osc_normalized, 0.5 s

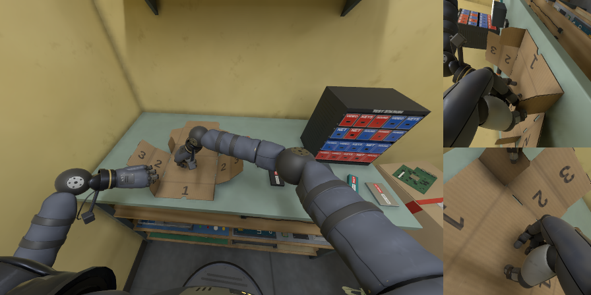R 522 207 21, 18 -14 -97, -3 99 -15, 18, tips 15 23 124, 15 69 125, 6 43 74, -10 40 66, -21 39 59. L 409 316 70, 62 -2 -79, -8 99 -9, 0, tips 15 -37 125, 16 -52 126, 6 -44 74, -10 -40 66, -21 -39 60. Base. Head 7 46. Camera 130 10 571, 69 8 -72, 12 -99 0

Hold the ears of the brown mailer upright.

[0.000, 0.002, -0.053, 0.000, 0.000, 0.000, 0.59, 0.000, 0.000, 0.000, 0.000, 0.008, 0.001, 0.000, 0.000, 0.000, 0.000, 0.000, 0.000, 0.000, 0.000, 0.000, 0.025, -0.005, 0.010, -0.016, 0.238, -0.020, 1.00, 0.034, -0.205, -0.132, 0.054, 0.199, -0.155, 0.001, -0.001, -0.032, 0.001, 0.000, -0.037, 0.006, -0.003, -0.031, 0.000, 0.000, 0.000, 0.000, 0.000]
